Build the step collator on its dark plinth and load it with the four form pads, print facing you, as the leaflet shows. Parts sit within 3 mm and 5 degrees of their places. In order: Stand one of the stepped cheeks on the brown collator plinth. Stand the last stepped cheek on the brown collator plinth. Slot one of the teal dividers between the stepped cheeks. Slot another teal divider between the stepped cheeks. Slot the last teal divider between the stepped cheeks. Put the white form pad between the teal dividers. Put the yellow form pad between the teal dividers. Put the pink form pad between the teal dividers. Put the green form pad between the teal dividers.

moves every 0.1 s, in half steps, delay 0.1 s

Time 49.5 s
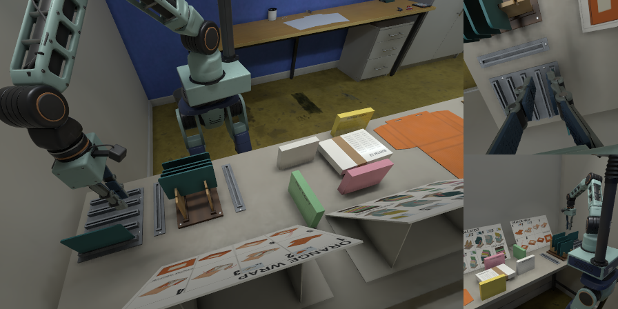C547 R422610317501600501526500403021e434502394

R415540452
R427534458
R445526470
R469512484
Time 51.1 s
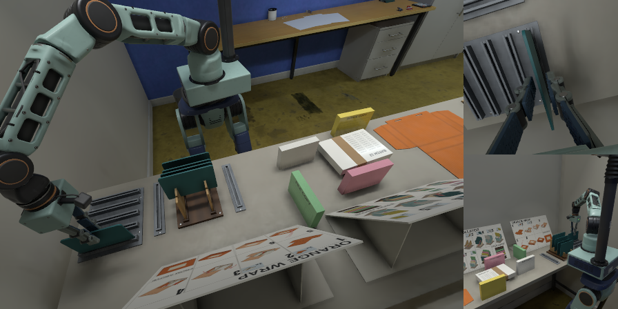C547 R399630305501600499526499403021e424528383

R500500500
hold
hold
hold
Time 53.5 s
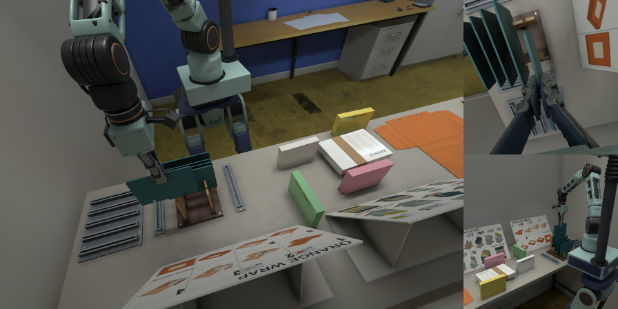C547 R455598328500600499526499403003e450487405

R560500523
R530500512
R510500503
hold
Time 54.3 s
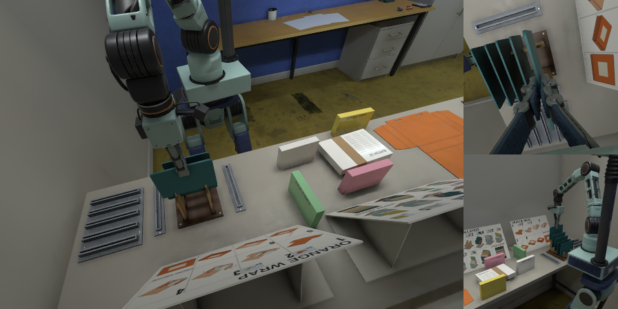C547 R466599332500600500526500403003e455484407

R500516500
R499520502
R500524500
R500522500
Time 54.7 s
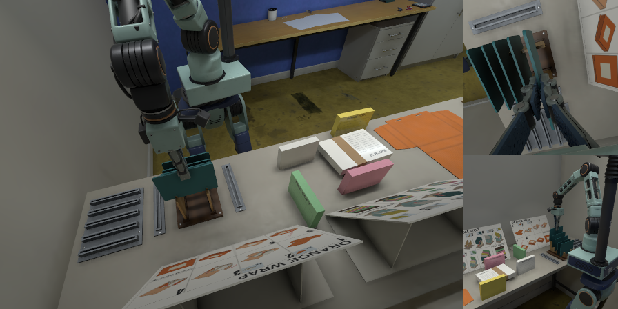C547 R466603332500600500526500403003e454485405

R500520500
R500520500
R500520500
R500512500
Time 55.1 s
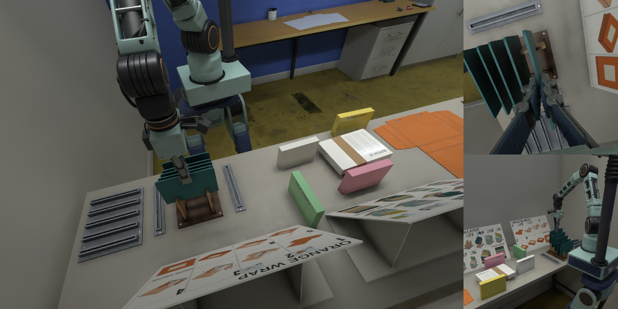C547 R466607332500600500526500403003e454487403

hold
hold
R500504500503500499512
hold
R500502500500500500500
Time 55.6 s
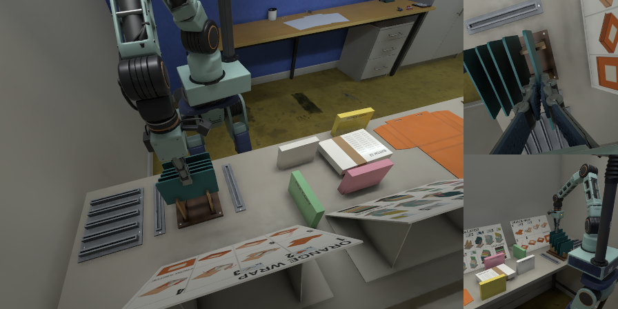C547 R466608332501600501526501403009e454488402

hold
hold
R501500498
hold
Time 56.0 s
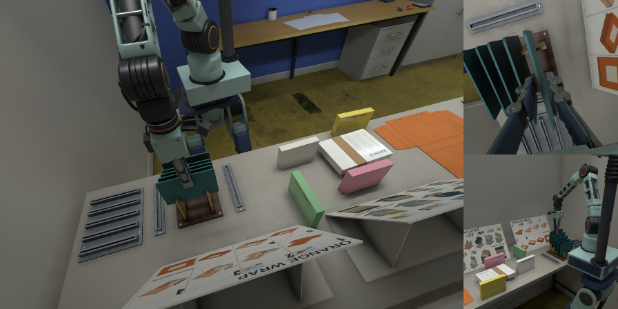C547 R466608332500600500526500403018e454487402

hold
hold
R500474500
R505448504500500500503
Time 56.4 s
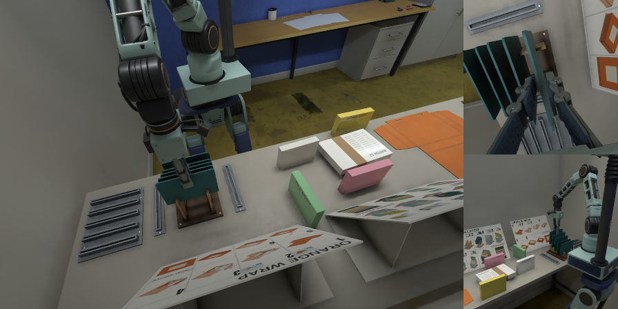C547 R466607332500600500526500403018e454487403

R525432514500500500503
R550436529500498500505
R573460540e525474540
R585488548500500500503
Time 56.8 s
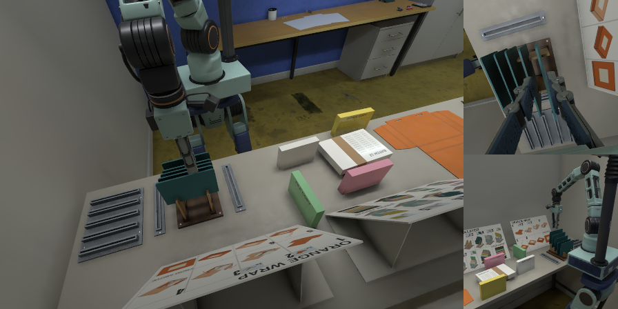C547 R475594338500600500527500404023e459481412

R592510548
R593520549503498499503
R591528550
R585532548500500500503
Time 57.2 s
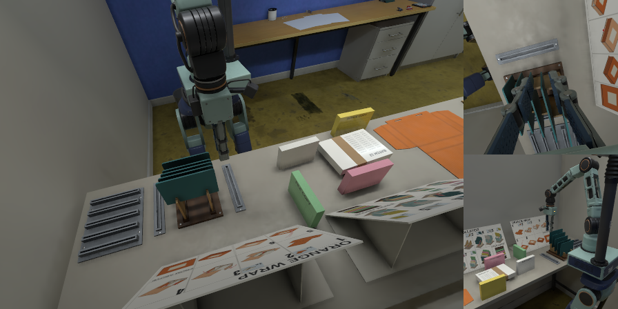C547 R493597347500600500527500404029e464479415

R588534547
R590534548501498498500
R589534550501498498503
R585534548501500498506
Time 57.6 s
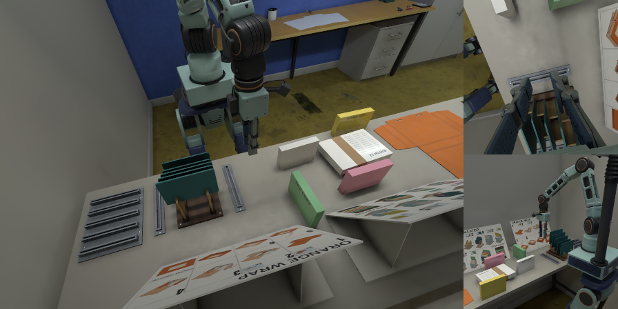C547 R514605359500600500528500404036e473479413

R586534547
R588534547500498500503
R589534550
R589532550
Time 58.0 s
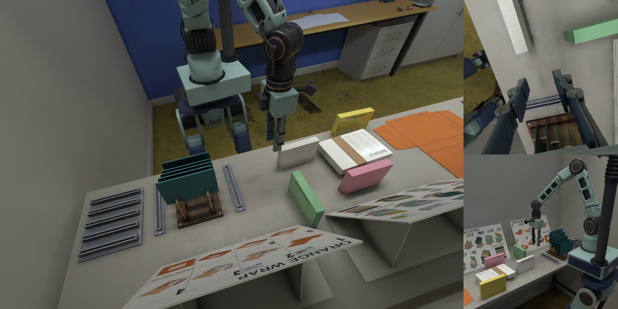C547 R533613370499600500528500404042e483482408

R589534550
R584534546501500498504
R572528538
R555520530
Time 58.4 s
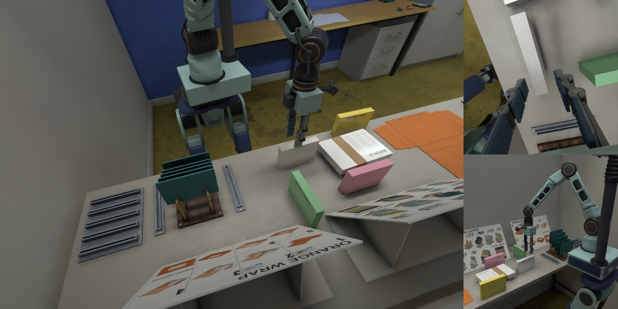C547 R551620379500600500528500404046e495487405

R532512519
hold
hold
hold
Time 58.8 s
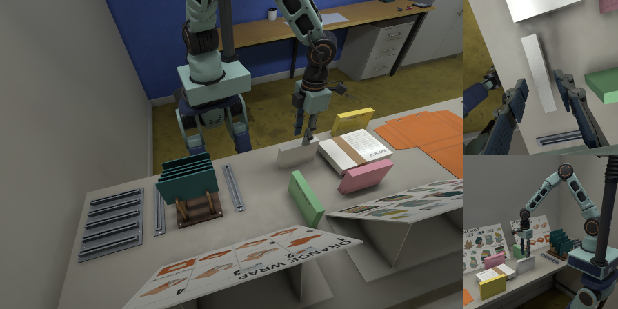C547 R555621382500600500528500404046e498489405

R500514500500498500500
R498530499500498500491
R498542499
R497546501
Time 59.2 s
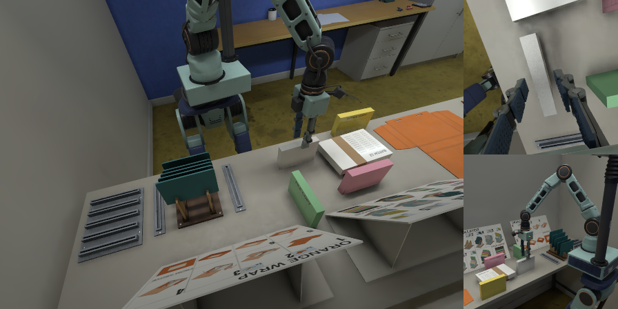C547 R555627382500600500529500404040e500491402

R499530502
R500510500
R500500500
R500500500500500500481
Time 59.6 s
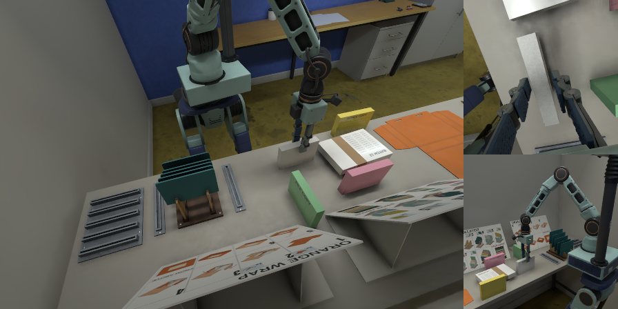C547 R555631382500600500529500404037e502493401

hold
hold
hold
hold
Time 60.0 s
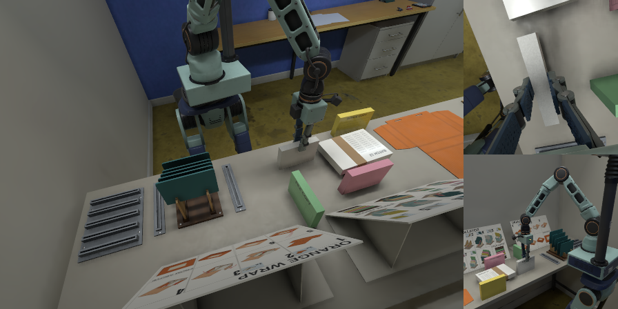C547 R555631382500600500529500404025e502493401

R500500500500500500492
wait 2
R498470499
R492440498
R475416494
R455408490
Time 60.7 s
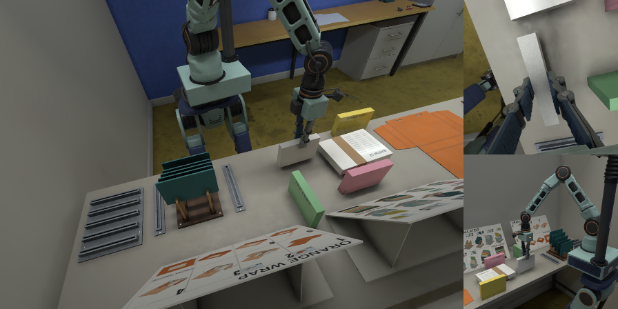C547 R553623381500600500529500404025e496487405

R433412485501502498500
R420428482
R408442479
R402452477
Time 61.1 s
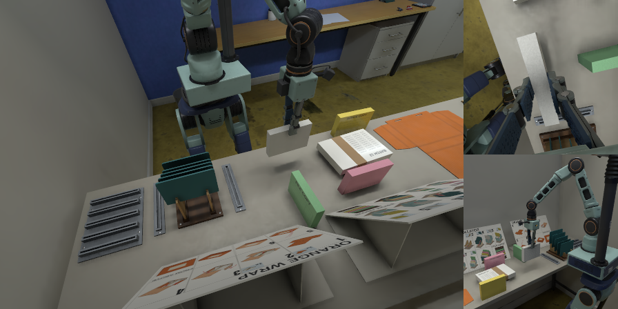C547 R541607379501600500528499404025e484479415

R396462477499502502500
R396468477
R394472476
R394474476
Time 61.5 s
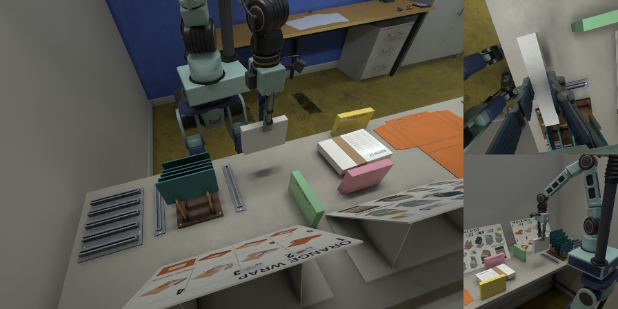C547 R516598373501600500528500404025e474473430

R395476474
R394474476
R392474476499502502500
R392474476
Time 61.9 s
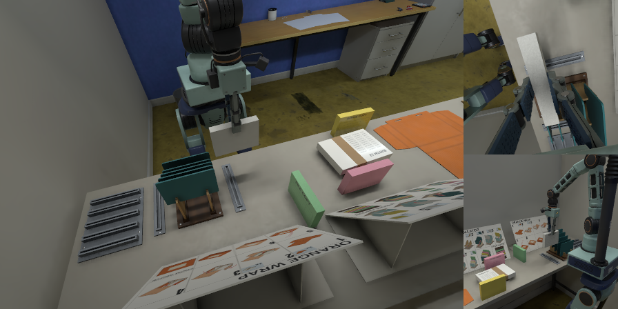C547 R493593368502600500527500404025e471472437

R397476475
R400482476
R402490477
R407502481501502503500
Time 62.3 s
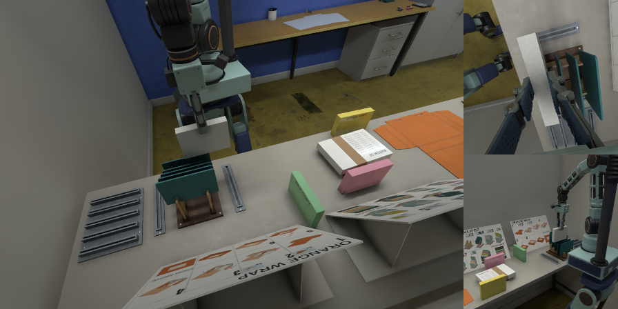C547 R471588363501600500527500404025e468472437

R433520485
R459532489
R482522496
hold
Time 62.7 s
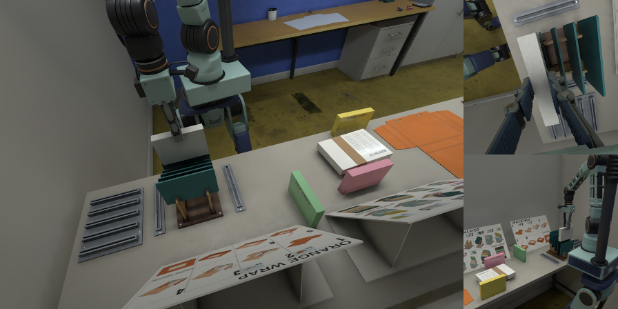C547 R458593360501600501526500403025e464473431

hold
hold
R503504499
R503510499
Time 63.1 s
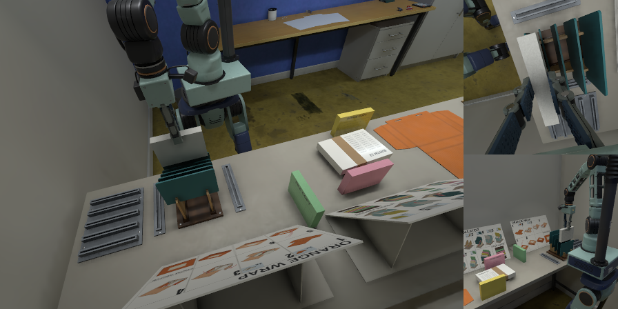C547 R458593360500600500526500403025e464473431

R500514500497500501500
R500518500
R499528502500500500500
R500542500e479510472
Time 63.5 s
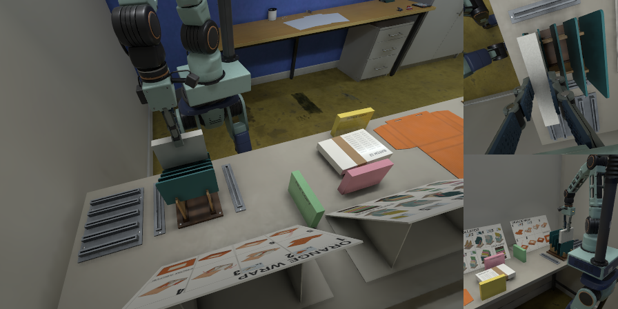C547 R458597360500600499526499403025e463474429

R500556500
R500564500
R502556501
R500542500
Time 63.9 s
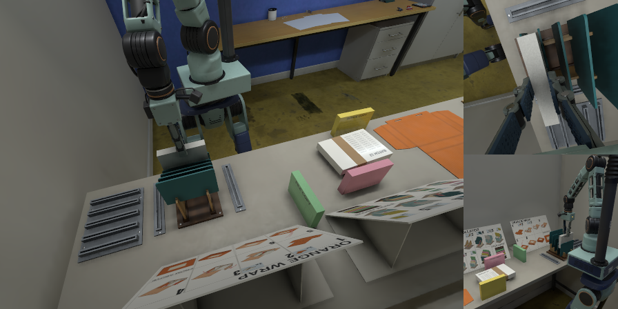C547 R458610360500600500526500403025e458477420

R499528502
R500520500
hold
R500500500
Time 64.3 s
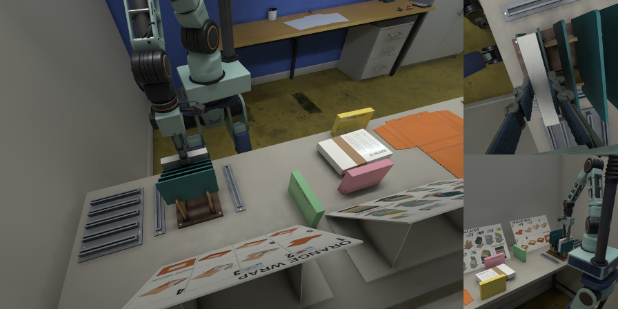C547 R458616360500600500526500403025e457479416

hold
hold
hold
R500502500500500500511
hold
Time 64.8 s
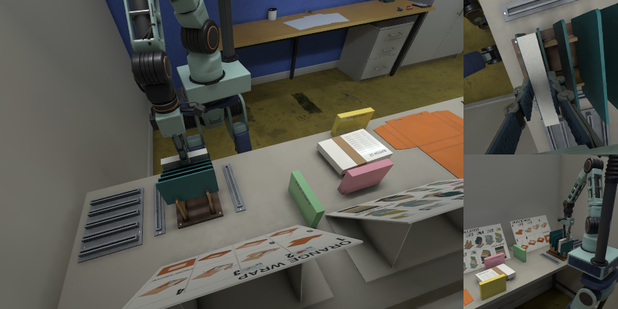C547 R458616360500600500526500403027e457479416

hold
hold
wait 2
R506474502
R518452504
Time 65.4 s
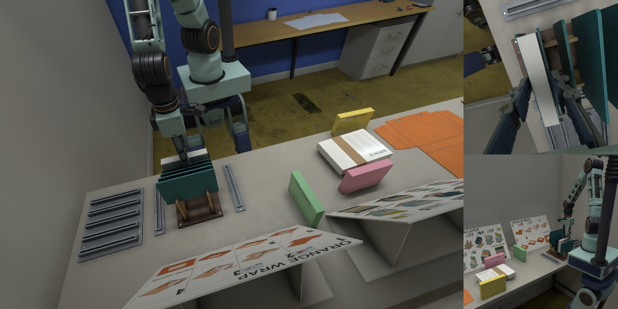C547 R458616360500600500526500403036e458478418

R553458511
R587478516500502500503
R603494519500502500503
R609504520
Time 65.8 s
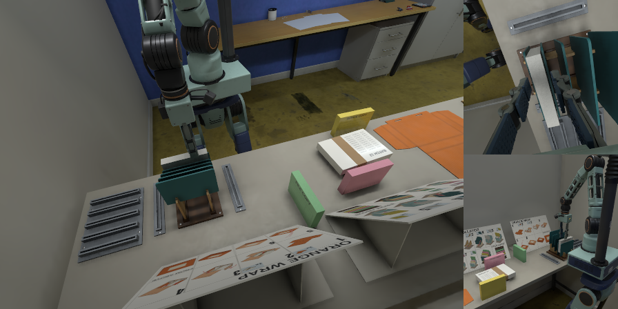C547 R472608362500600499525499403038e465475424

R609510520
R609510520
R608510522
R608510524
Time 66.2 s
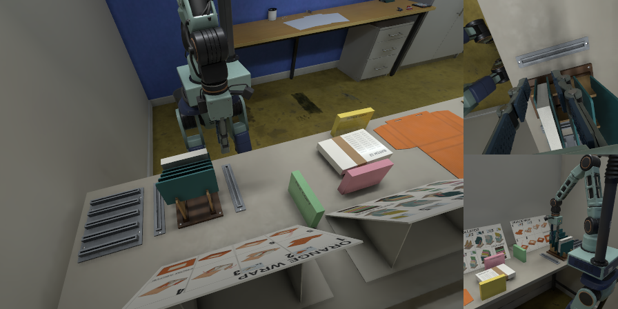C547 R495610367499600499525499403039e472476421

R605510526501502498500
R607508526
R607508528
R605510532501500498503
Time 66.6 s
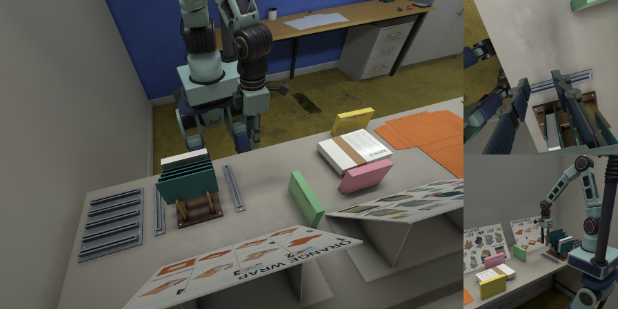C547 R518612373499600499524500403039e480478417

R605510534
R604510536
R602510537
R603508539501502498500
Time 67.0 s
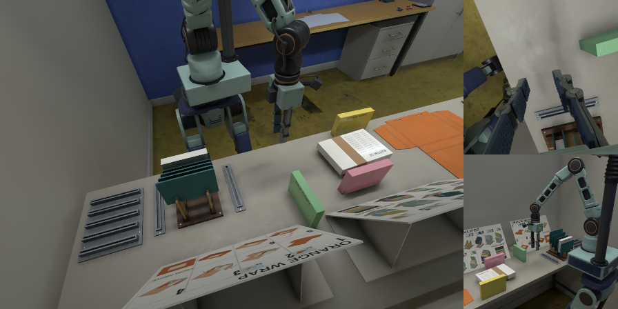C547 R541614380499600500524500403042e491482413

R602508543
R601510545
R597510546
R596510548501500498503
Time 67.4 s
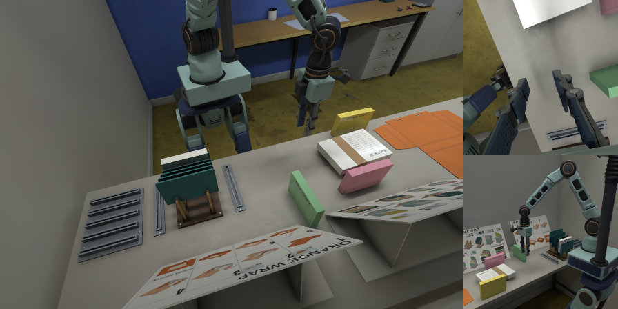C547 R563616389499600500523500403042e504487411

R596508548
R597510552
R594510553499502497500
R594510555
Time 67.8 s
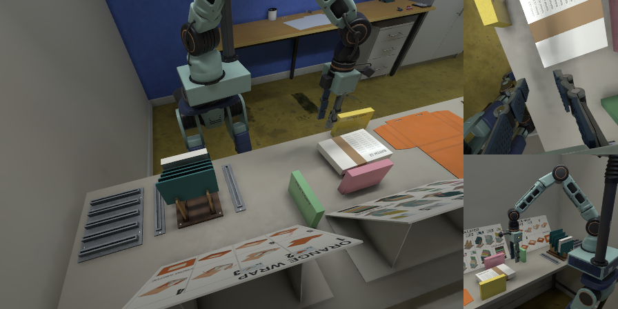C547 R584618400500600500523500403045e518494413

R594508555
R594508555
R594508555
R590510554
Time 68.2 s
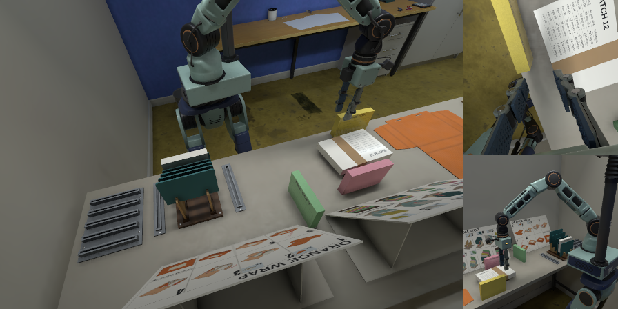C547 R604620412500600500522500402045e532504418

R574508543
R555506532501502498500
R528502517
hold
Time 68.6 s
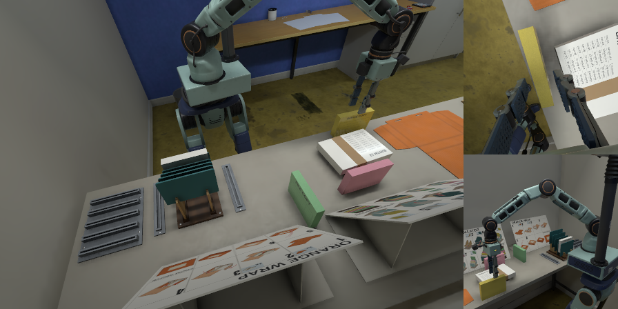C547 R619622421500600500521500402045e541511422

hold
hold
R501514498
R501530498500500500492
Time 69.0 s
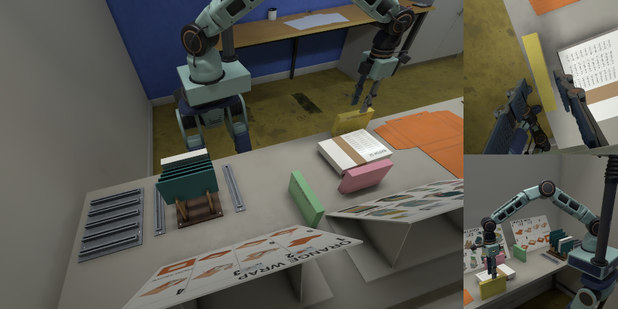C547 R619621421501600500521500402045e541511422

R501544498
R500546500
R500530500
R500510500
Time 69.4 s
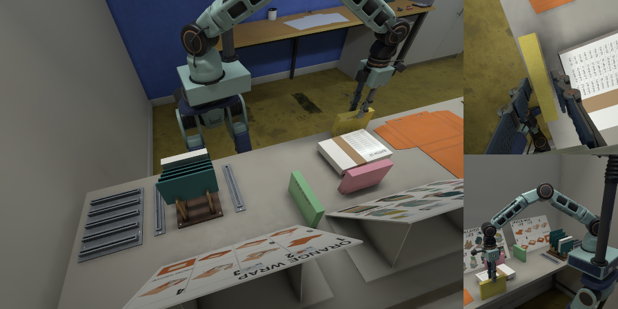C547 R619630421500600500521500402037e543516421

hold
R498500499500500500481
hold
hold
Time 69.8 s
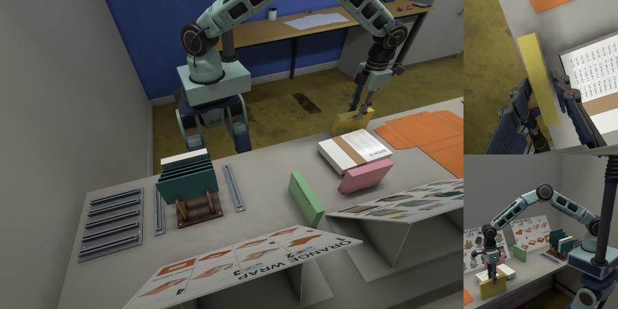C547 R619631421500600500521500402029e543516421

hold
hold
R500500500500500500492
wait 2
R498472499
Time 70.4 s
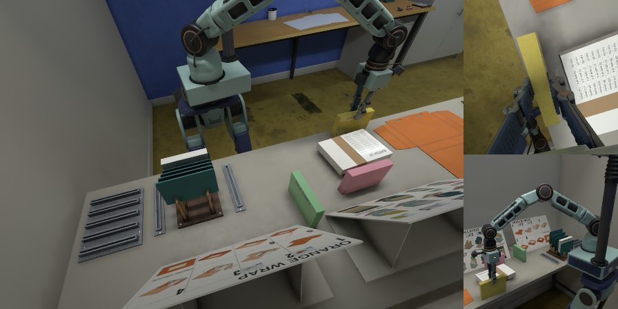C547 R619631421501600500521500402025e543516421

R495442496500502500500
R483416488500510500500
R466408476500522500500e450442492
R445420463500534500500e439436489
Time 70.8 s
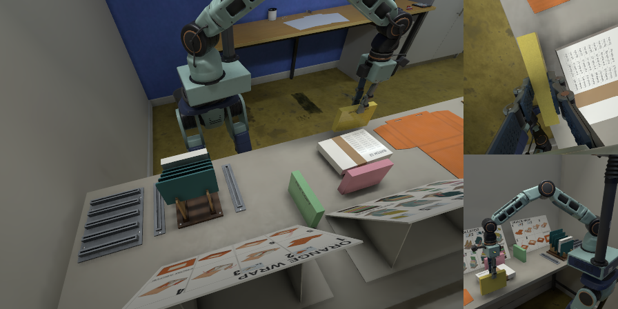C547 R616618419501600500516499401025e536506421

R426442451502544501500e435436494
R417462446502550501500e436442496
R413472443500552500500
R410476441499554502500
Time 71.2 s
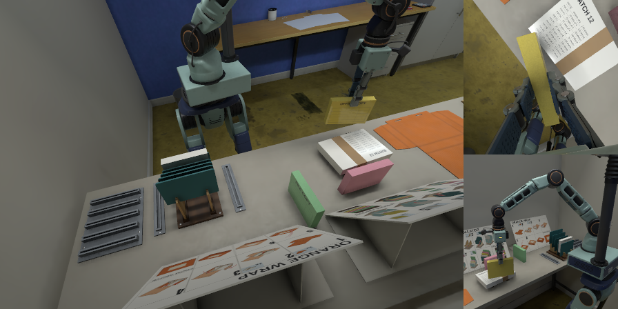C547 R600607409501600500482500402025e521493420

R408476441501554503500
R412476442501552503500
R410476441499554502500
R410474446499554502500
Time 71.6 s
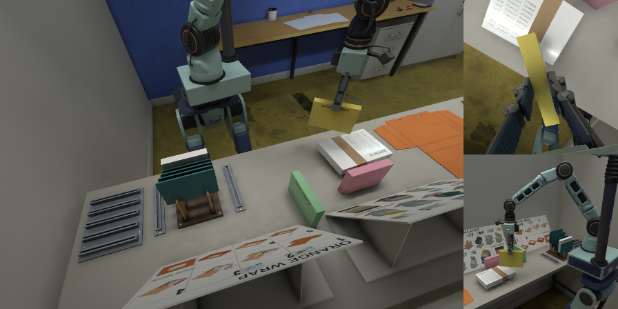C547 R580602396501600500444501417025e508484421

R410474448500554500500
R407476449500552500500
R405476450501552503500
R405474455501554503500
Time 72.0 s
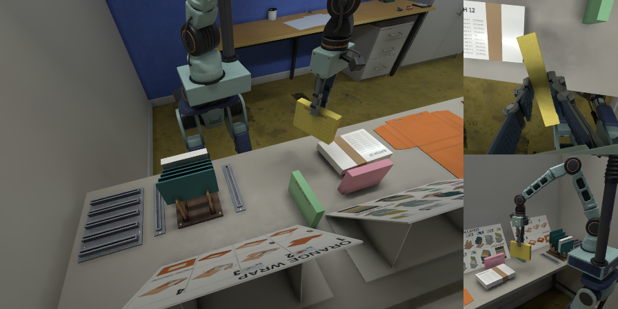C547 R560597384501600500416501446025e497478425

R403474454499554502500
R403474456499554502500
R402476458499554502500
R401476462499554502500
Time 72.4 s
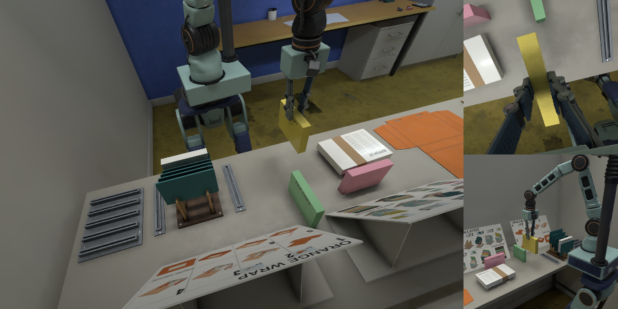C547 R542592376501600500402501480025e490475429

R398476463499554502500
R400476466500554500500
R397476467502554501500
R399474469501554503500
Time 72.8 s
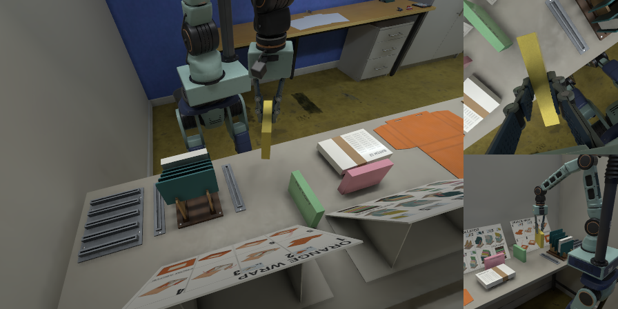C547 R517587367501600500403501526025e481473434

R399474469499554502500
R395474473499554502500
R393476474499552502500
R397476475499552502500
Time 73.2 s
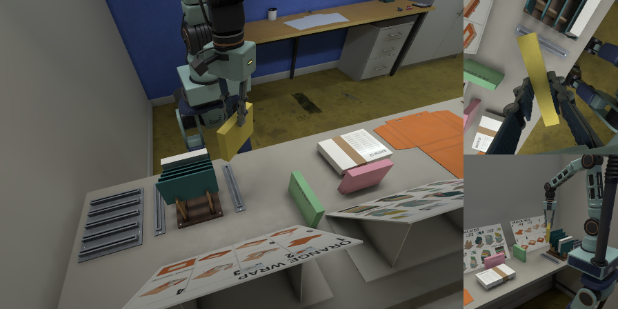C547 R495582361501600500422500562025e476472436

R399476476499554502500
R397476475499554502500
R399484476500550500500
R413508478500544500500
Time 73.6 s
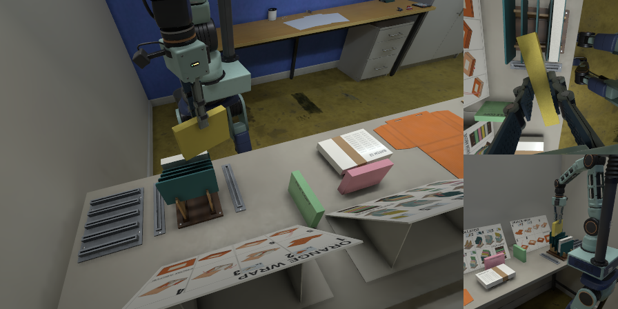C547 R472577355501600500452500588025e473472435

R428534483499538502500
R458550488499522502500
R483552494499508502500
R496532499499502502500
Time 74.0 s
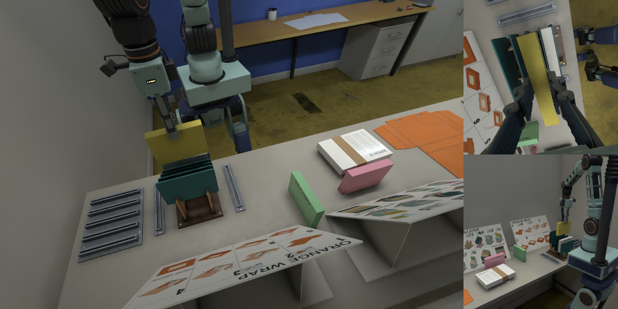C547 R459585352501600500474500597025e473474427

hold
hold
hold
R502506501502500501500
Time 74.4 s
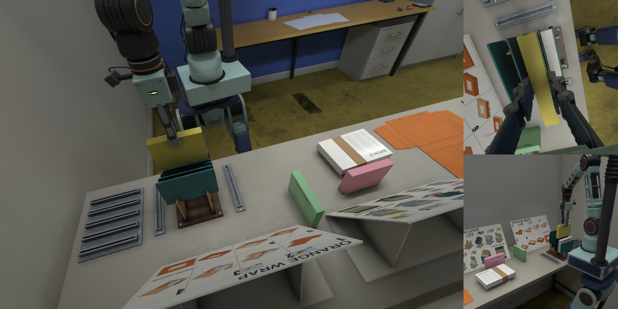C547 R459588352500600500474500597025e473474427

R502512501
R503516499
R501518498
R501522498
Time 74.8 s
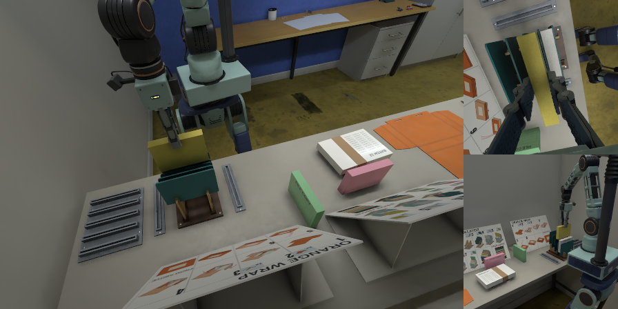C547 R459591352500600501474499597025e474475424

R501526498
R501534498
R500544500
R500556500
